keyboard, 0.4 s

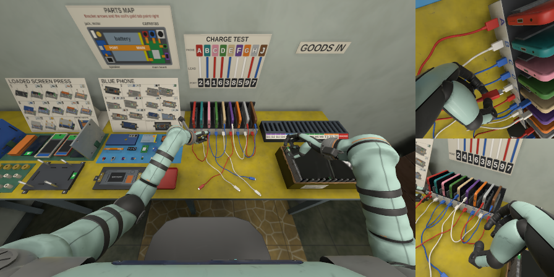R 284 426 281, -57 82 1, 3 0 100, 14, tips 14 21 91, 14 58 92, 5 37 62. L 7 539 449, 87 11 48, 16 -98 -7, 2, tips 14 -28 90, 15 -48 93, 6 -38 52. Base. Head 0 49. Camera 1442, 0 79 62, 100 0 0

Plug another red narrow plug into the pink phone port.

L> d8 f12 w39 q9 l7 x2
